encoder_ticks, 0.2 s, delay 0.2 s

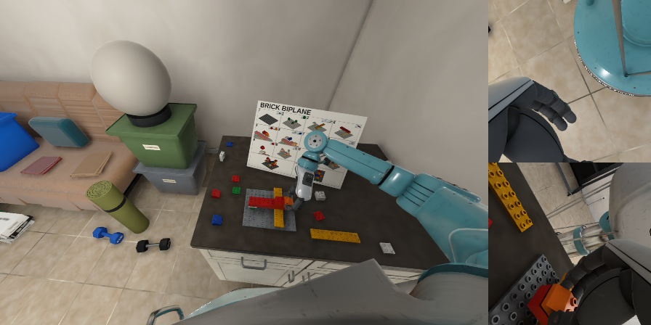R joints 41 50 -49 91 101 -98 -135, 355 -250 981, 13 35 -93, -94 34 0, 25, tips 15 27 124, 21 67 125, 4 68 125. L joints -16 6 -7 28 0 -16 7, -75 280 557, -69 6 -72, -73 -3 69, 52, tips 15 -13 124, 21 -80 125, 4 -80 125. Torso joints 443. Base. Head -14 47. Camera 107 -20 1500, 66 -17 -73, -25 -97 0
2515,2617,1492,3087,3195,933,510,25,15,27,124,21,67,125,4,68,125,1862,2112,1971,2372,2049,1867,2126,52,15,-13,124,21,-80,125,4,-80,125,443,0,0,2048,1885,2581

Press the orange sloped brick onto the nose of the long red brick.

2509,2601,1484,3061,3180,940,493,10,19,61,110,20,44,116,5,55,121,1860,2112,1971,2379,2050,1861,2126,52,15,-13,124,21,-80,125,4,-81,125,443,0,0,2048,1885,2581
